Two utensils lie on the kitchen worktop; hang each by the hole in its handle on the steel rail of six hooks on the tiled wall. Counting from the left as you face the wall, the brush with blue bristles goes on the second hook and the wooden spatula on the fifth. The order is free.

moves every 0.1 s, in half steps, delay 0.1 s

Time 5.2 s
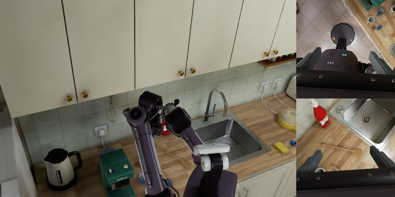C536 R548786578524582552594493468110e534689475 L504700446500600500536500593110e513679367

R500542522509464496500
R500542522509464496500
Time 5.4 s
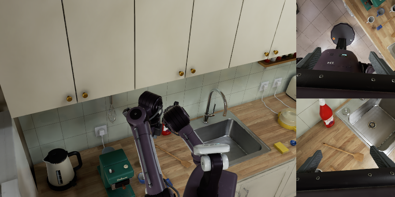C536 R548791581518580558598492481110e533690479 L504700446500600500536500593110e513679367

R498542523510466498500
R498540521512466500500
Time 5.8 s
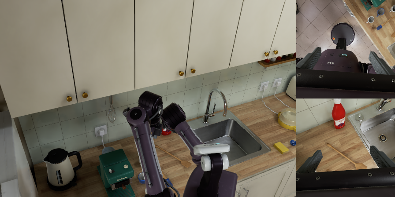C536 R547800586502575566599491507110e531694489 L504700446500600500536500593110e513679367

R497540519513466502500e510522567
R497538519511466504481
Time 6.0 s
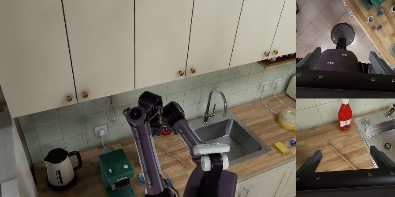C536 R546805589493572569598491520110e532696496 L504700446500600500536500593110e513679367

R497538519511464504500
R497538517511464504463
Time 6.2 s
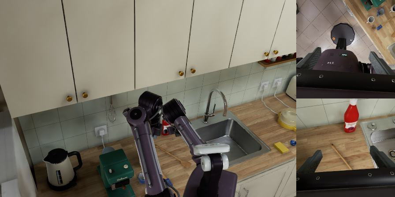C536 R546810591482569570594492532110e534700504 L504700446500600500536500593110e513679367

R498538513511466506500
R498538511510466508460
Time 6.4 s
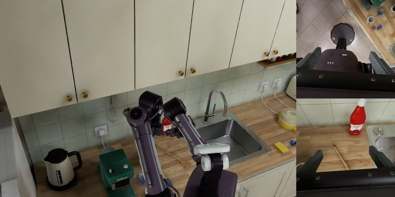C536 R545814593472565570589492544091e536704513 L504700447500600500536500593110e513679367

R498536511510466510462
R497536509510466512460
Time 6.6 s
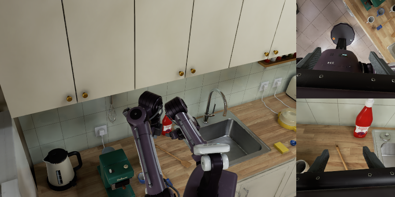C536 R545819595460562568583493555062e540711522 L504700446500600500536500593110e513679367

R499532504508468513472
R498526500506472513500
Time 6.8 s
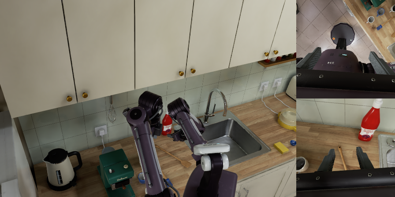C536 R545823596450557565577494564034e545719529 L504700447500600500536500593110e513679367

R497520496504476513500
R497516494502480512500e555538537
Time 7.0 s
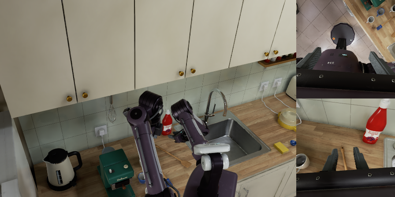C536 R545825596442554561571497571034e550725535 L504700447500600500536500593110e513679367

R499510494501484508500e556522527
R499506494501488508500e546514518
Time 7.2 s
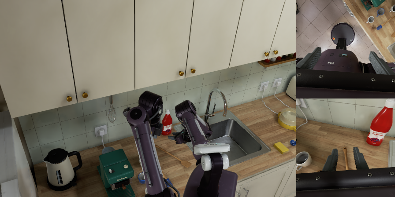C536 R544827596436552557566499575034e556727538 L504700447500600500536500593110e513679367

hold
R502500498500498502500
